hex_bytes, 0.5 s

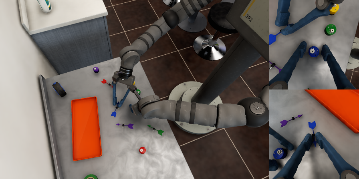R -76 866 336, -25 69 -68, -94 0 34, 10. L 23 865 327, -19 91 38, 89 0 46, 44. Camera 884, 1 90 43, 100 -1 0

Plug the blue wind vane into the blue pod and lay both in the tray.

92A7B06B291496568BF048DD80759375685B5F5D21
